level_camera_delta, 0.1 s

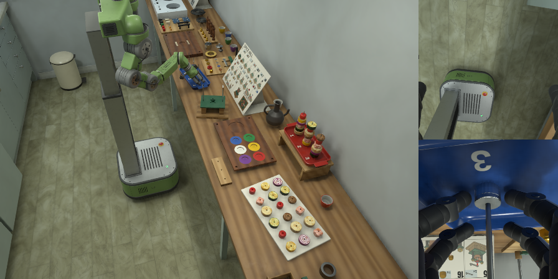R -60 1258 1828, 54 82 21, -34 -2 94, 30, tips 18 -23 146, 18 23 147, -18 23 147, -18 -23 147. L -631 1133 2401, 0 100 0, 92 0 38, 126, tips 18 74 147, 18 -74 147, -18 -74 147, -18 74 147. Base. Camera 2141, 0 71 70, 100 0 0

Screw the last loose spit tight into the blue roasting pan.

R500500500500496500501t500499500i500501500m500500500r500500500 L500500500 B500500500
